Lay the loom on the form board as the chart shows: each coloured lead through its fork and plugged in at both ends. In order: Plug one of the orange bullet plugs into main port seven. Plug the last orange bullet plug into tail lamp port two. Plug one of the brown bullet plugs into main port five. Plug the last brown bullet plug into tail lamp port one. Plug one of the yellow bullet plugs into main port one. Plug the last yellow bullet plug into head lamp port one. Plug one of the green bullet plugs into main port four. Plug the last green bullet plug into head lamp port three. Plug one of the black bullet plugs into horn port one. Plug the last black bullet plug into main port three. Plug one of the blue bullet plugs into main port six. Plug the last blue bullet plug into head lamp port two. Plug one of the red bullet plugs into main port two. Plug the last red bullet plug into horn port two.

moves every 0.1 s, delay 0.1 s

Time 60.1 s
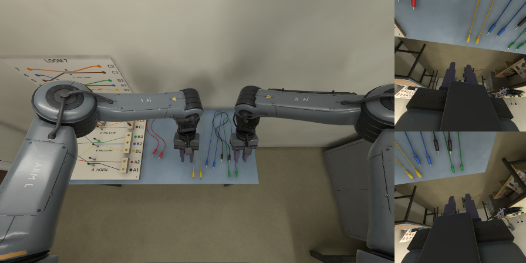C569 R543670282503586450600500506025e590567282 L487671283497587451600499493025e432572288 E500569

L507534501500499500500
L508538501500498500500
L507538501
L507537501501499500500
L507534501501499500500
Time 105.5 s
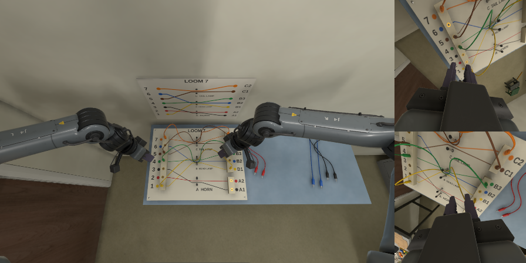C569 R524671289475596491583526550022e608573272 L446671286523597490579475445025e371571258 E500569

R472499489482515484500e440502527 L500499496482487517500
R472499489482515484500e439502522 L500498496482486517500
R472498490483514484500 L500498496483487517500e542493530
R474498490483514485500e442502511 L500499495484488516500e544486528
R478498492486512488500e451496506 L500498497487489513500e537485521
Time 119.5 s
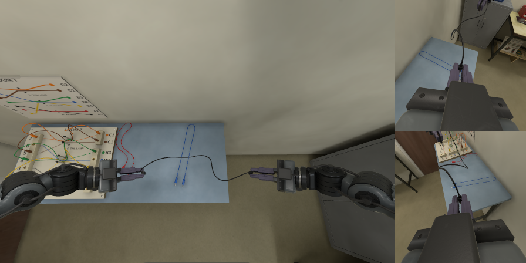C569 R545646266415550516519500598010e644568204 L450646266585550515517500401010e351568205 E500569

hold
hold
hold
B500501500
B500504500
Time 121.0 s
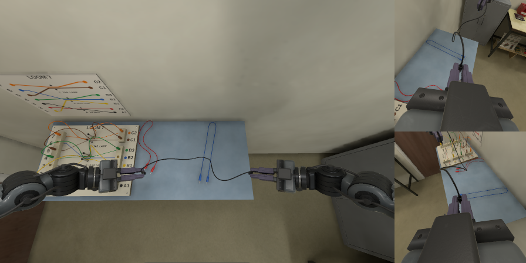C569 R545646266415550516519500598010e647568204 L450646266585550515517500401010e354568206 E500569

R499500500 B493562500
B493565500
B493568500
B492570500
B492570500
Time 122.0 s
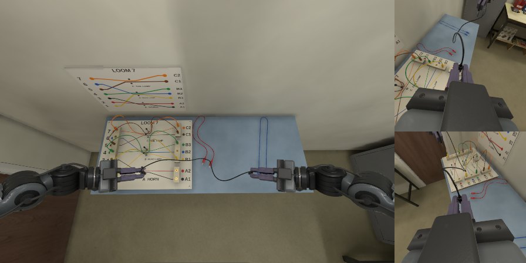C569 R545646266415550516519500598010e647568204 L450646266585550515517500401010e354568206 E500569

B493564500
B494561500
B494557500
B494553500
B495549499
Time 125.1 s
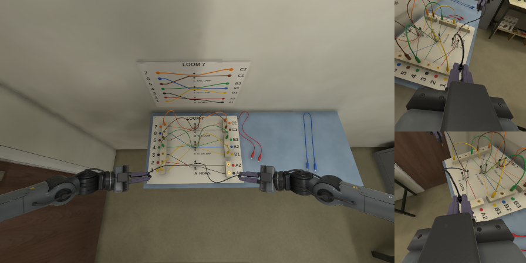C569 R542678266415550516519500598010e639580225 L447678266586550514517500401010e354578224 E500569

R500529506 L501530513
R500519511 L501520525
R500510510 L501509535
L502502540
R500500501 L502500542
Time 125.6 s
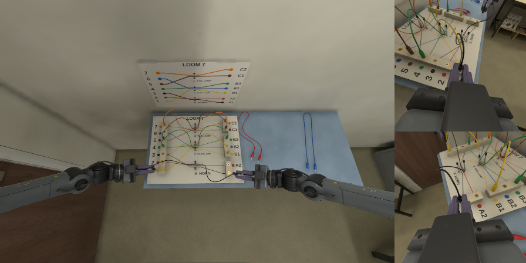C569 R542690269415550516519500598010e634589233 L447690278586550515517500401010e360588235 E500569

R499500502 L503500541500499500500
R494500507500499500500 L507500535
R489500511 L512500526
R487499508 L512500514
R490499502 L510499504
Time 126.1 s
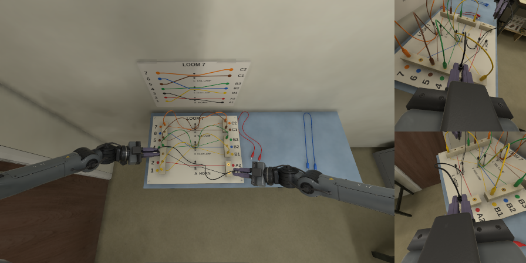C569 R539690273415550515518500598010e633590235 L452690297586550515518500402010e367592245 E500569

R494500499 L505500499e502499504
hold
hold
hold
hold
R500507500 L501506500
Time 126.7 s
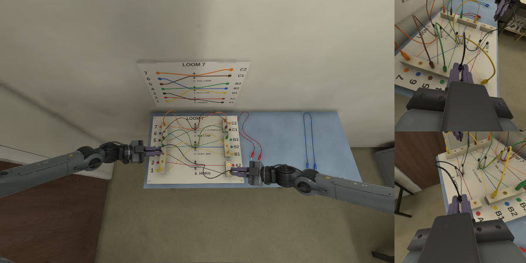C569 R537690273415550515518500598010e632591236 L454690297585550515518500402010e368592247 E500569

R500513500500499500500 L501512500
R500513499 L501513500
R500511500 L500511500
R500509500 L500508500
R500506500 L500506500500500501500
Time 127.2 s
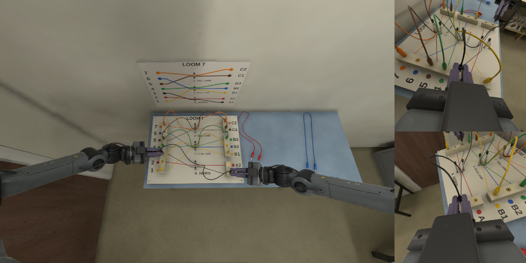C569 R537695273415550515517500599010e630594238 L454695297585550515518500402010e370596248 E500569

R500503500 L500504500
hold
hold
R501505500 L500505499
R501509500 L499509499
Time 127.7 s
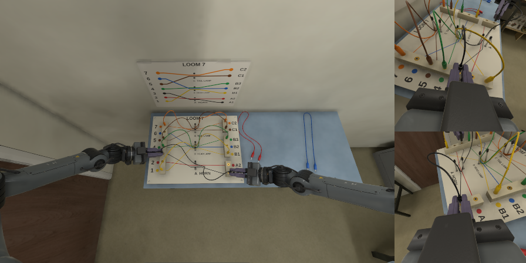C569 R537696273415550515517500599010e629595238 L454696297585550515518500402010e371596248 E500569

R501510500 L499511499
R502510499 L499511499
R502510499 L499510499
hold
hold
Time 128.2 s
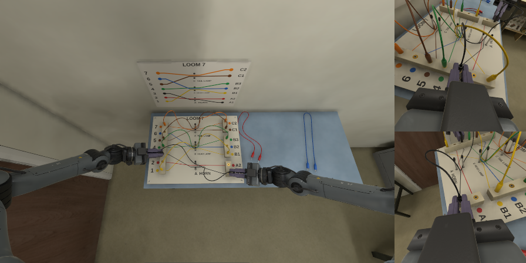C569 R537699273414548515517500599010e628598239 L454699297586549515517500401010e372599248 E500569

R501502500 L500503499
R500500500 L500500499
hold
R500501500 L500501500
hold
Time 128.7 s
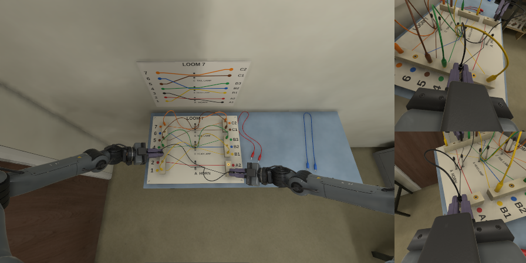C569 R537699273415550515517500599010e628597239 L454699297585550515518500402010e372598248 E500569

hold
R500501500500500500513 L500501500500500500512
hold
hold
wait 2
L500500500
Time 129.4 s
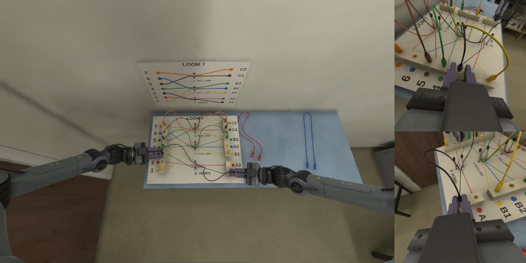C569 R537699273414549515517500599010e628597239 L454699297585550515518500402022e372598248 E500569

hold
hold
R501499500 L499499500
R505496500 L495497500
R509493500 L491493500
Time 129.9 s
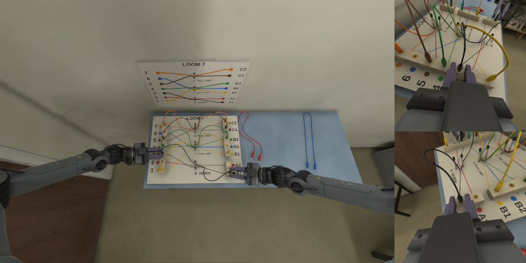C569 R537699273414550515517500599023e628597239 L454699297585550515518500402022e372598248 E500569

R515487500499501499500 L486487499499499501500
R519480501498502497500 L483481499498498502500
R513468502493506493500e517468486 L487470499494495506500e482470491
R505460503488510490500e517465484 L494461498490492510500
R501459505485512487500 L500459497487490513500
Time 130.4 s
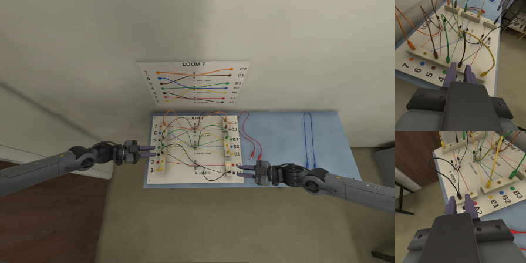C569 R544686273420557517524506597023e635587233 L447687297581557517524495403022e365589244 E500569

R499464504483513485500 L505463495484489515500
R499473505483514484500 L511472495483488517500
R498483506482514484500 L515482495483487517500
R496492506482514484500 L518491495483487517500
R495498506482515484500 L520497494483487518500
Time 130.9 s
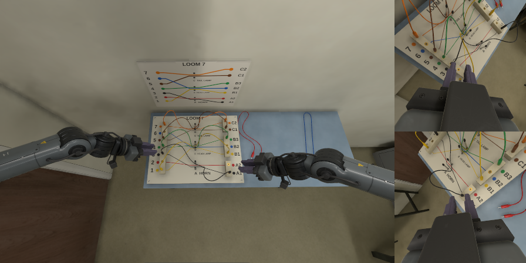C569 R544672276441580513550523584023e638575231 L450672294559580513547480414022e361575244 E500569

R495500506482515484500 L522500494483487518500e534492549
R495501505482514483500 L522501493483487517503
R495501505482514483500e464494552 L522501494484487517500
R494500504482515484503 L522500493483487518500
R495500504482515484500 L523499492483487518500
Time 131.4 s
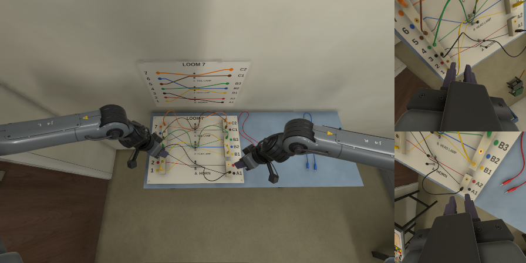C569 R542671279472596493580527553023e625574256 L463672290525597494576476439022e380572268 E500569

R495500503482514483500 L523499491483487517500
R494498503482514483500 L522499491483487517500e559499528
R493498503482515484500e455495531 L522499491483487517500e562494524
R495498503483514485500e454488528 L523498492484487516500e563488519
R495498502484513486500e455486524 L521498493485488515500e559493512
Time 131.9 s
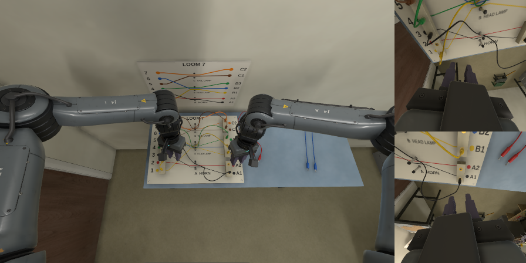C569 R539671280496593464597512520026e602572276 L475671285499594465594489467025e412571285 E500569

R495498502488510489500e464490516 L515498495489492512500e544500505
R497499501493506493500e477496509 L509499495493495507500e526500502
R499499500497503497500 L505499497497497503500e512499501
R500500500
hold
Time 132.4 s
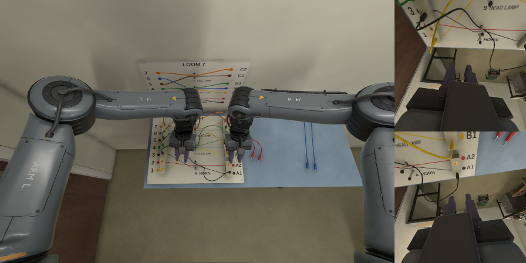C569 R537670281503587450600500506026e587568283 L481670283490587451598500480025e433569289 E500569

R499500500500499500500
hold
R500500500
hold
hold
B500498500
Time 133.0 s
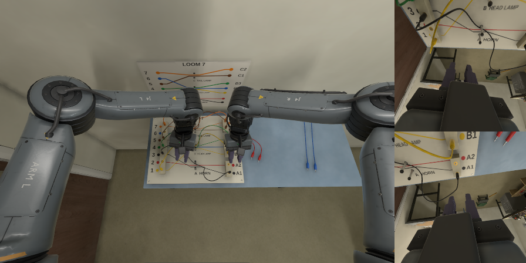C569 R537670281504586450600500507026e586568283 L481670283490587451598500479025e433569289 E500569

B500493500
B501487500
B502479501
B502472501
B502466501
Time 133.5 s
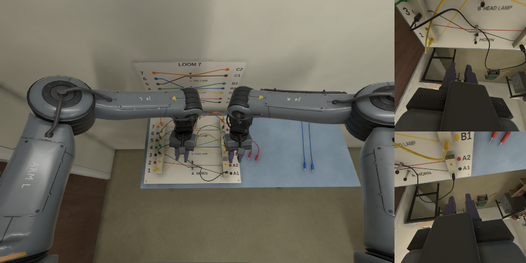C569 R537670281504586450600500507026e588568284 L481670283490587451598500479025e434569289 E500569

B502460500
B503454501
B504448501
B504444501
B504440501
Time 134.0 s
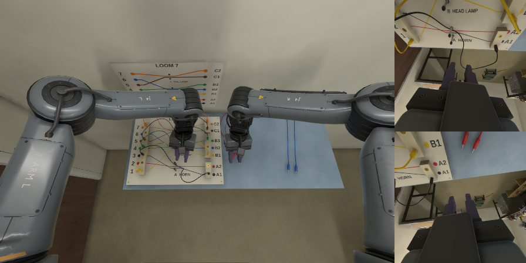C569 R537670281504587450600500507026e586568284 L481670283490587451598500479025e433569289 E500569

B504437501
B504434502
B505432502
B505430501
B505429501
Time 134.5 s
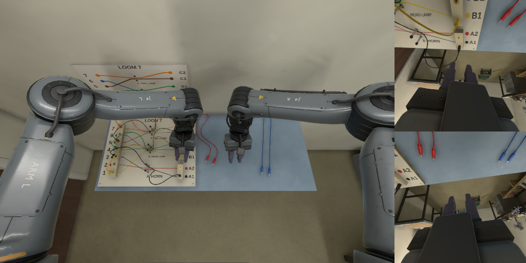C569 R537670281504587450600500507026e590568284 L481670283490587451598500479025e436569289 E500569

B504430502
B504431502
B504432501
B505434501
B505437501
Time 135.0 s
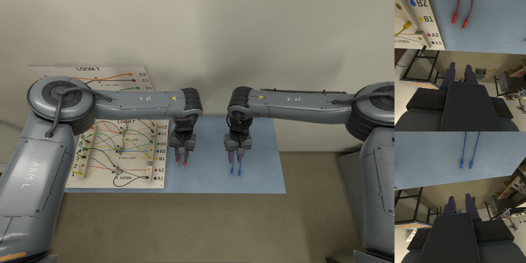C569 R537670281504586450600500507026e586568284 L481670283490587451598500479025e433569289 E500569

B504440501
B503445501
B503449501
B503455501
B503460501
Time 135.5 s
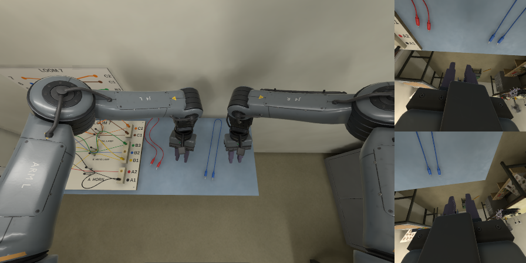C569 R537670281504586450600500507026e586568284 L481670283490587451598500479025e433569289 E500569

B502466501
B502473501
B502480500
B501487500
B500494500
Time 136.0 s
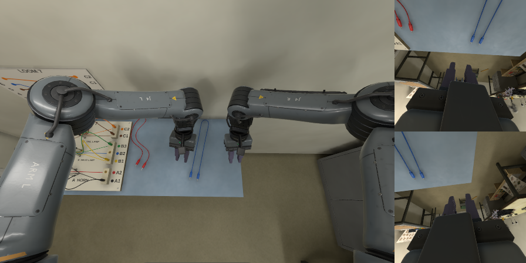C569 R537670281504587450600500507026e586568283 L481670283490587451598500479025e433569289 E500569

hold
hold
hold
hold
hold
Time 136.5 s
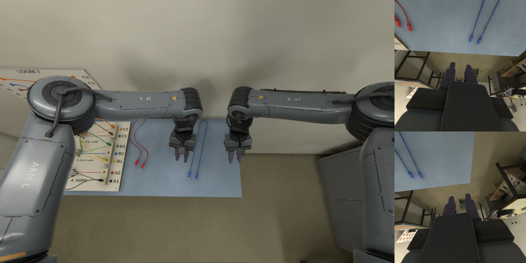C569 R537670281503587450600500507026e586568283 L481670283490587451598500479025e433569289 E500569

hold
L502508500
L505517499
L508527498
L509534499
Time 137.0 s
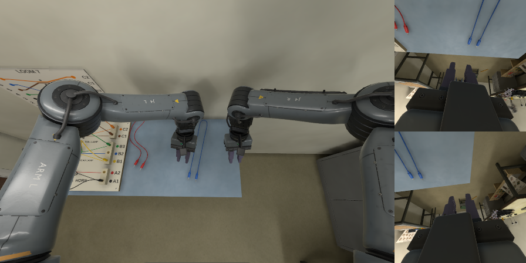C569 R537670281504587450600500507026e586568283 L483675283490587451598500479025e434572288 E500569

L510537499
L510537499
L510537499501499500500
L509535498e521522492
L508527499
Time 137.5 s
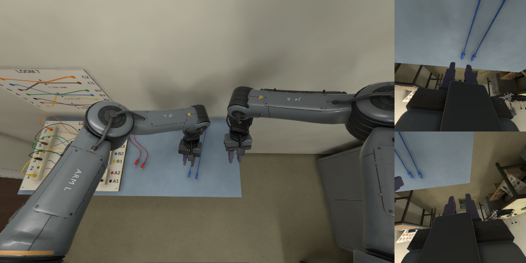C569 R537670281504587450600500507026e586568283 L488695282490587451598500480025e446586285 E500569

L505518500
L502509500
hold
hold
hold
L498505491
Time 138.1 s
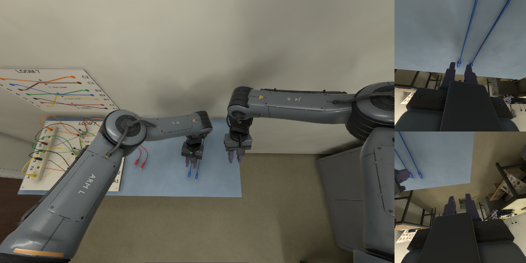C569 R537670281504587450600500507026e586568283 L490702282490587451598500480025e451592283 E500569

L496511482e489513498
L495515478499501500500e489516495
L495516480
L497514487
L499510495
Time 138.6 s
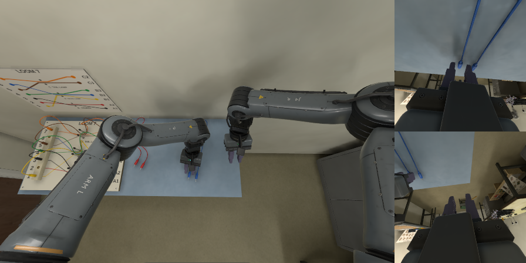C569 R537670281504587450600500507026e586568283 L488708273490586451598500479025e447597281 E500569

L500505499
hold
L500501500500500500475
hold
hold
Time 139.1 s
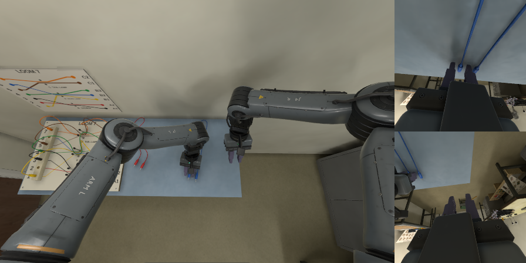C569 R537670281504587450600500507026e586568283 L487711272490586451598500479025e448599280 E500569

hold
hold
hold
hold
hold
R492506499500502500500 L499491499
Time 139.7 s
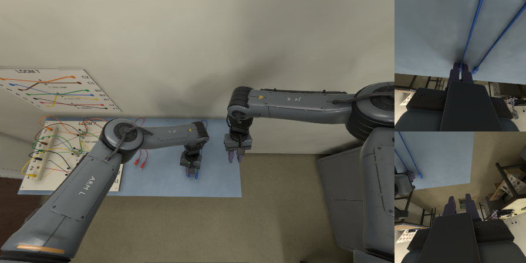C569 R537670281504587450600500507026e586568283 L488711272490586451598500479010e448599280 E500569

R483514499500504500500 L497480499
R473522499500505500500 L485472502
R466527499500506500500 L473470503
R462529498500508500500 L463474502e460476508
R463530498500508500500 L458480502
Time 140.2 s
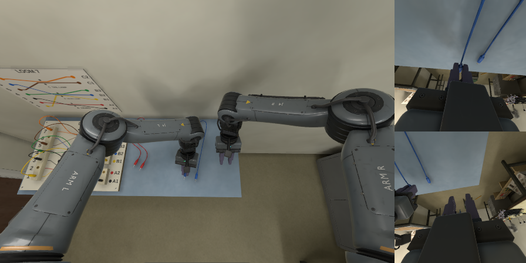C569 R526679281500586450600500499026e578576285 L482700272490587451598500479010e437592284 E500569

R464530499501507500500 L457483503
R464529498501507500500e470522498 L456483503
R464528499501507501500e472525495 L457483503500500500500
R468528499500506501500e474529491 L459485503
R477522498500504500500 L468489501
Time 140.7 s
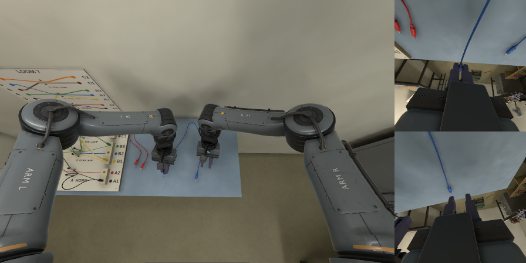C569 R506695280493586450599500485026e562590284 L458690274490587451598500479010e414581284 E500569

R486514499 L480492501
R495507501 L492496501
hold
L500500500
hold
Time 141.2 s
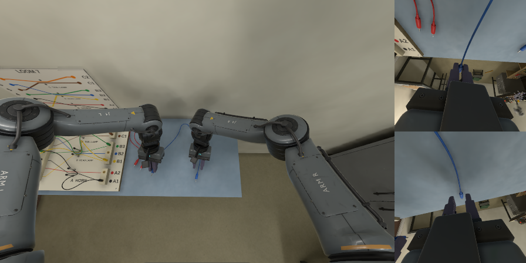C569 R499702280491586450598500482026e554597281 L448686275490587451598500479010e406577282 E500569

hold
hold
R499506491500501500500
R497512482500502500500
R497516478e508519490
R497516480500502501500
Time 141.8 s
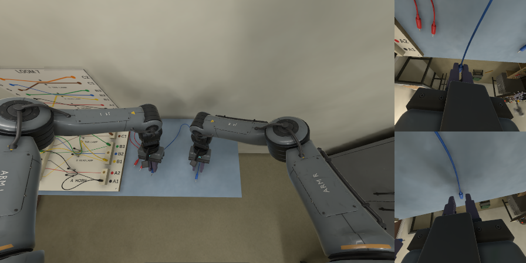C569 R498704277491586451598500481026e556599280 L448686275490587451598500479010e406577282 E500569

R498514487
R499510495501500500500
R499506499
hold
hold
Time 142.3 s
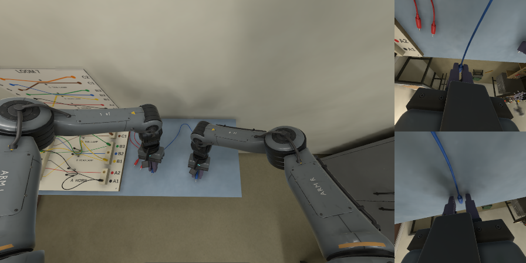C569 R497711270489587451598500479026e557605277 L448686275490587451598500479010e406577282 E500569

R500501500500500500474
hold
hold
hold
hold
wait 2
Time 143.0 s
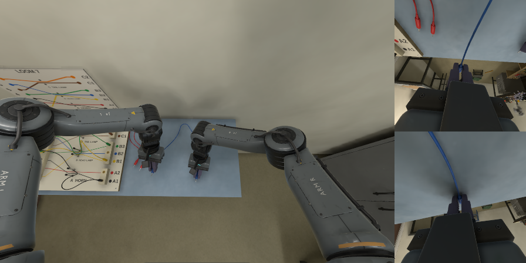C569 R498711270490587451598500479011e557605277 L448686275490587451598500479010e406577282 E500569

hold
hold
R499492499 L500498500503502497500
R501481500501499501500 L500495500506505494500
R509472502507494505500 L499490500509508490500
R518466502513489509500 L500486500513511486500
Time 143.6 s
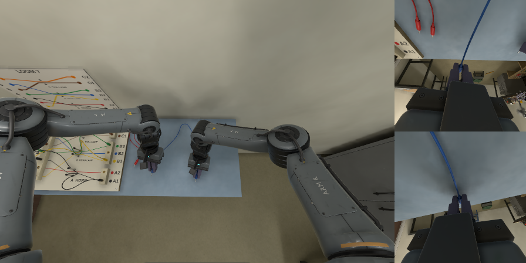C569 R497707270489587452598501480010e559603278 L448685275492589455597497476010e402576281 E500569

R523468502517485512500 L501485500515512484500
R523472502519483513500e554474498 L501484500515512484500e460484476
R523474501519483513500e553475493 L501483500515512484500e463486471
R524474501519483514500e554477486 L501483499515512484500
R524475501519482514500 L501483499515512484500
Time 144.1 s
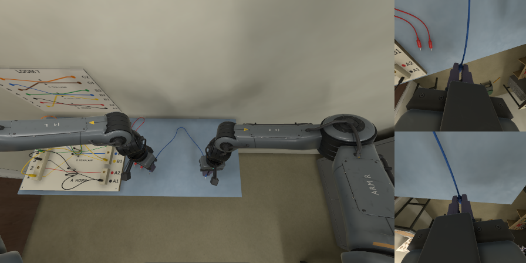C569 R509690271479595478597523511010e588590278 L448676275512597481585480452010e381567269 E500569

R524474501520482513500 L502483499515512484500
R523473502520483514500 L501482499515512484500
R523473501520483514500 L502482499515512484500
R523473501520483514500 L502482498515512484500e472508447
R523473501520483514500 L501481498515512484500
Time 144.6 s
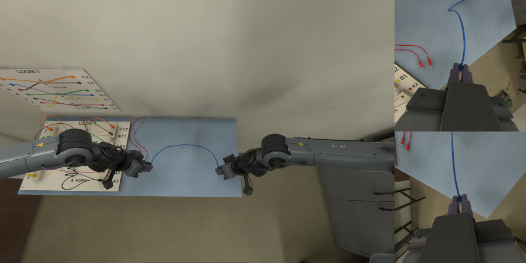C569 R522675272458590504578534553010e619580260 L449666275540592503564475427010e361566246 E500569

R523472501520482514500 L500480498515512484500
R523472500520482513500 L501480498516512484500
R523472500520482514500 L501481498516512484500
R523472499520482514500 L501480497515513484500
R523471499520483514500 L501480497515513485500
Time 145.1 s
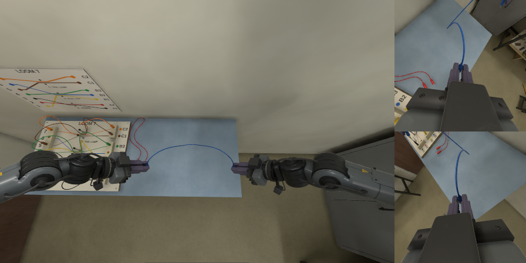C569 R535659272433572517546523586010e640573228 L449655273567573515538484409010e352569220 E500569

R522473499518484513500 L501481497515511485500
R517479498514487510500 L500485498511509488500
R511486499509491507500 L500490498507506492500
R506493500505495504500 L500495500
L500499500501501499500
